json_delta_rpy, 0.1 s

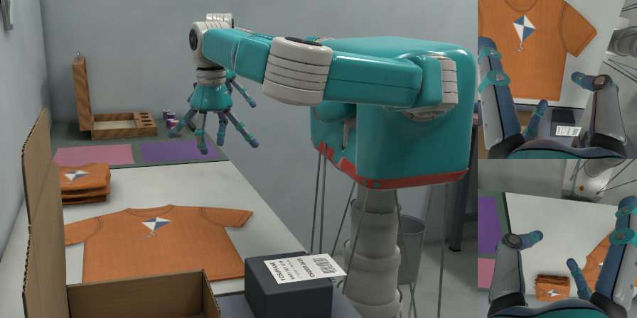R 361 -244 213, -1 0 -100, 57 82 0, 55, tips 0 -37 123, 96 0 108, 0 31 123, -96 0 108. L 436 122 204, 0 1 -100, -58 -82 0, 55, tips 0 37 123, 96 0 108, 0 -31 123, -96 0 108. Base. Camera 574 1162 484, -18 -94 -28, -98 18 0

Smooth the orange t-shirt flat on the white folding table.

{"right": {"position": {"x": 6.8, "y": 14.2, "z": -5.4}, "rotation": {"roll": -0.2, "pitch": 0.1, "yaw": -3.3}, "grip": 0.31, "thumb": {"thumb_x": 0.0, "thumb_y": -1.5, "thumb_z": -2.0}, "index": {"index_x": -1.1, "index_y": 0.0, "index_z": 1.1}, "middle": {"middle_x": 0.0, "middle_y": -9.9, "middle_z": -4.0}, "ring": {"ring_x": 1.1, "ring_y": 0.0, "ring_z": 1.1}}, "left": {"position": {"x": 2.1, "y": 11.4, "z": -5.0}, "rotation": {"roll": 0.1, "pitch": 0.1, "yaw": -3.4}, "grip": 0.32, "thumb": {"thumb_x": 0.0, "thumb_y": -4.9, "thumb_z": -2.0}, "middle": {"middle_x": 0.0, "middle_y": 13.0, "middle_z": -4.0}}}
